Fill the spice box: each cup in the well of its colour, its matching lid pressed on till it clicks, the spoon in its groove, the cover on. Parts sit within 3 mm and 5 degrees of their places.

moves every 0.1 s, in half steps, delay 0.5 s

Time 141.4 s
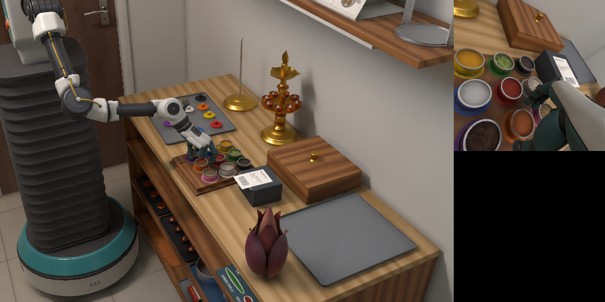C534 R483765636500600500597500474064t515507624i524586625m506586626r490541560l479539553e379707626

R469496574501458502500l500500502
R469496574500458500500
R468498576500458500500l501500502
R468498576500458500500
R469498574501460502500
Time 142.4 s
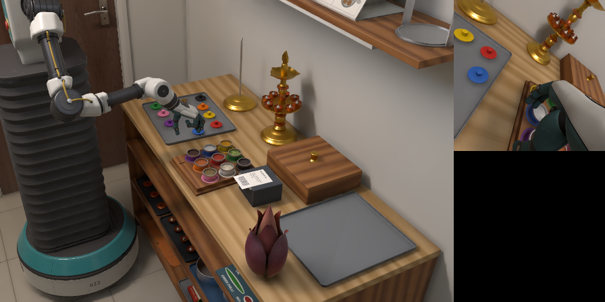C534 R467758670500600499592500540064t515508624i523586625m506586626r490540566l479539559e372711627

R469496574501458502500
R468498573500458500500
R469498574500458500500
R468498576500460500500
R469496574500460500500
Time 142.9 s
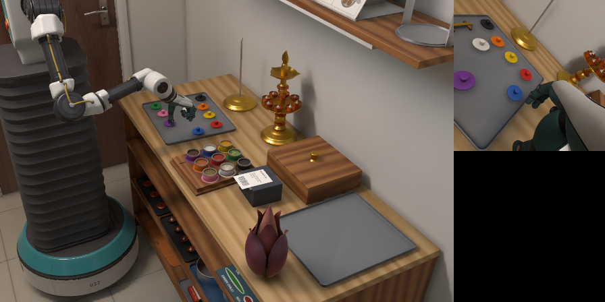C534 R459758688500600500572500569064t515508624i523586625m506586626r490540566l479539560e371718638

R468496573500458500500
R468498573501458502500
R469500574501458502500
R469502574500460500500
R469506574500460500500
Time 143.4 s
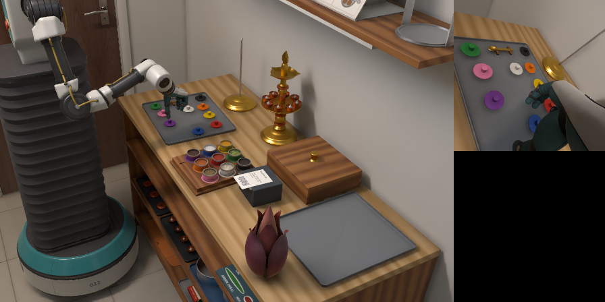C534 R452758706500600500544500590064t515508624i523586625m506586626r490540566l479539560e371725655

R466512574500460500500
R468522570500460500500
R471532565500462500500
R480538547500474500500
R487534527500486500500
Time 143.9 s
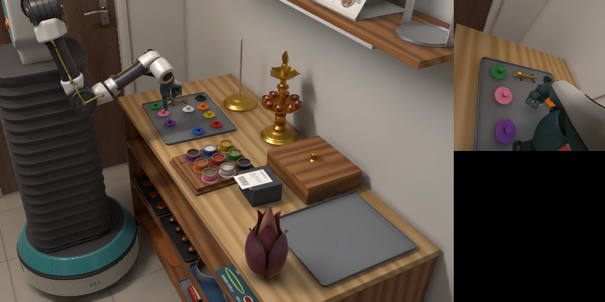C534 R444758724500600500509500600064t515508624i523586625m506586626r490540566l479539560e372727676

R494522511500494500500m500499500
hold
hold
hold
R498508501t500512500i500488500m500488500
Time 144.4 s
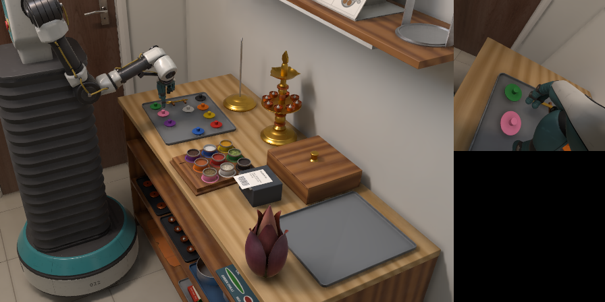C534 R437766738500600500480500598064t515508624i523586625m506586626r490540566l479539560e371726690

R500522500
R500536500t500511500i500488500m500487499
R499540498t500510500
R500534500t500503500i500495500m500494500
R498524501t500503500i500495500
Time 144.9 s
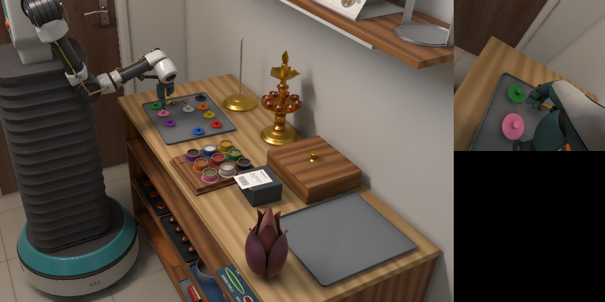C534 R437768739500600500478500598060t515509624i523584625m506584626r490540566l479539560e371726691

R498510501i500499500m500499500
Rt501509498i500496499m500496498r500500499l500500499
Rt500504499i500498499m500498499r499500500l500499500
Rt501510498i500494499m500495499r500500498l500500498
R498498501t500501500i500500501m500500501r500500501l500500501
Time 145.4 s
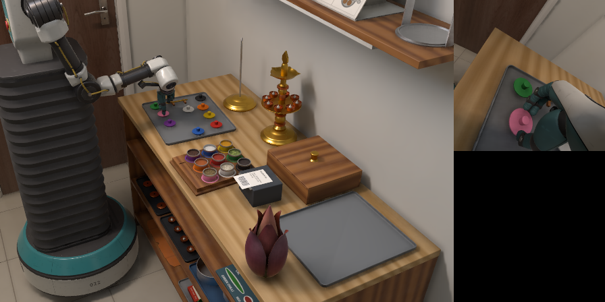C534 R437777739500600500479500598032t515522625i523570625m506569626r490540566l479539560e372726690

Rt500500501i500499501m500498501
Rt499499502i500498501m500497501l500500501
Rt500501501i500495500m500496500
Rt500504500i500495500m500495500
Rt500506500i500494500m500495500
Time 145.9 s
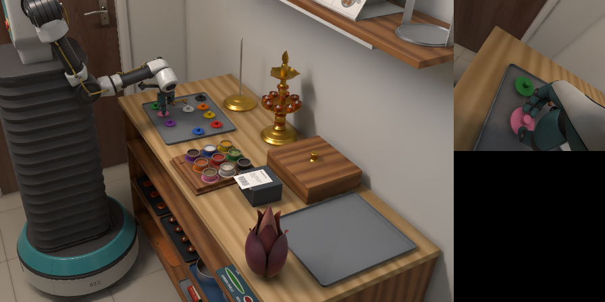C534 R437777739500600500479500598019t516531623i523565625m506565624r490540565l479539558e371726690

Ri500495500m500495500
Rt500504500i500494500m500495500
Rt500502499i500498499m500499499
Rt500508497i499496498m500497498r500500499l500500499
Rt501515495i499494497m500495497r500500497l501500497
